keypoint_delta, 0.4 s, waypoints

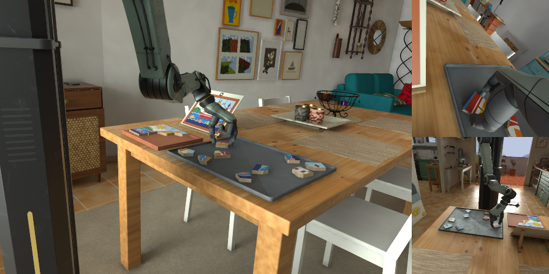R 87 345 1174, 0 100 0, 99 0 -15, 30, tips 19 22 148, 19 89 150, 8 52 81, -13 48 72. Base. Camera 371, 1 27 96, 100 -5 0

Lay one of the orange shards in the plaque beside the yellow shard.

R493481502515501495487500503t500511498i501489498m500501496r500502495 B500501500
